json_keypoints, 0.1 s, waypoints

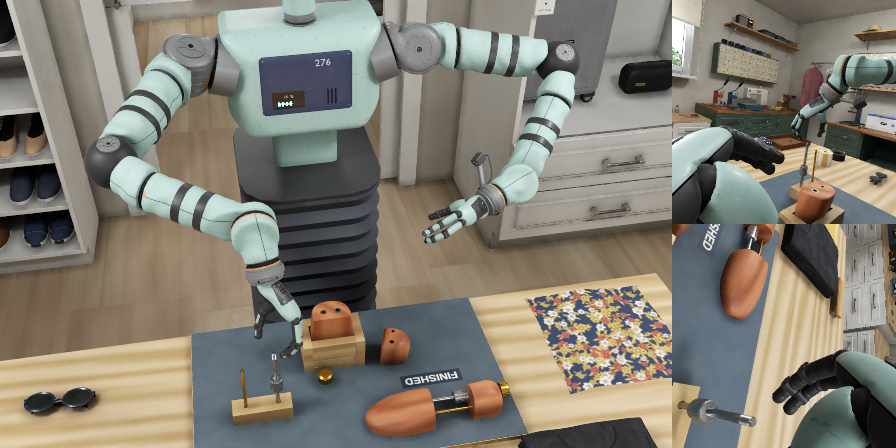R 546 -137 202, 16 -39 -91, 66 73 -20, 44, tips 13 11 104, 20 68 106, 5 68 105. L 328 202 233, -21 -85 -48, -89 37 -28, 81, tips 13 10 103, 18 -89 104, 3 -89 105. Base. Camera 1423 -168 1153, -77 13 -62, 17 98 -1
{"right": {"points": [526.9, -90.4, 311.1, 525.4, -160.5, 208.6, 567.5, -113.8, 196.1], "thumb": [12.9, 11.0, 104.3], "index": [19.7, 67.7, 105.6], "middle": [5.4, 67.8, 105.4]}, "left": {"points": [352.5, 304.5, 290.6, 283.3, 221.1, 218.6, 372.5, 183.7, 246.5], "thumb": [12.7, 10.3, 103.3], "index": [17.8, -89.0, 104.3], "middle": [3.4, -89.5, 105.3]}, "base": [0.0, 0.0, 0.000]}

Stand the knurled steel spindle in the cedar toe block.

{"right": {"points": [527.1, -88.3, 282.6, 527.6, -156.1, 179.5, 565.4, -114.1, 168.2], "thumb": [12.9, 16.0, 104.4], "index": [19.7, 65.7, 105.6], "middle": [5.4, 65.8, 105.4]}, "left": {"points": [352.5, 304.7, 290.6, 283.6, 221.2, 218.5, 372.9, 184.2, 246.2]}, "base": [0.5, 0.8, 0.000]}
